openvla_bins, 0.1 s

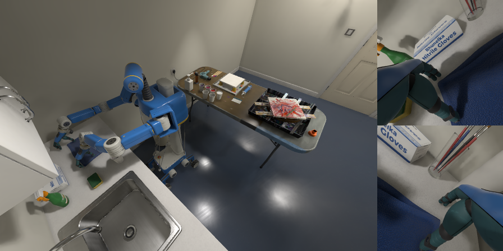R -1027 161 1187, 2 65 76, -74 52 -43, 94, tips 15 -11 123, 21 97 127, 4 99 125. L -782 268 1088, 2 65 76, 52 -66 54, 90, tips 15 6 124, 21 -99 125, 4 -99 125. Base. Camera 1171, -2 -65 -76

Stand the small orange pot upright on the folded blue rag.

128 127 127 128 128 128 239 128 129 128 128 128 128 128 128 128 128 128 128 128 128 128 240 128 128 128 128 128 128 128 128 128 128 128 128
